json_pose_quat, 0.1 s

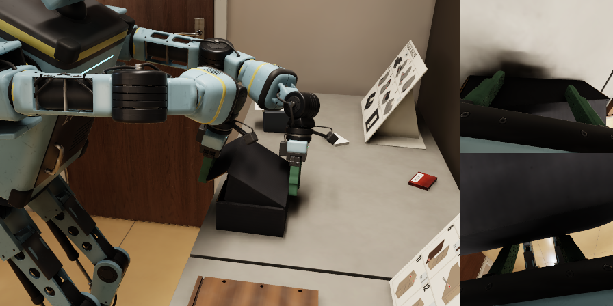R 438 -20 100, -24 -1 -97, 1 -100 0, 60. L 653 33 53, 1 -33 -94, 1 -94 33, 100. Base. Camera 719 -1086 669, -19 89 -43, 98 21 1
{"right": {"position": [0.438, -0.020, 0.100], "rotation": [0.002, 0.992, 0.006, -0.123], "gripper": 0.060}, "left": {"position": [0.653, 0.033, 0.053], "rotation": [0.167, 0.986, 0.003, 0.003], "gripper": 0.100}, "base": [0.000, 0.000, 0.000]}

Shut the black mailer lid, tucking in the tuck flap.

{"right": {"position": [0.456, -0.020, 0.090], "rotation": [0.001, 0.997, 0.001, -0.077]}, "left": {"position": [0.650, 0.032, 0.052], "rotation": [0.167, 0.986, -0.001, 0.000]}}
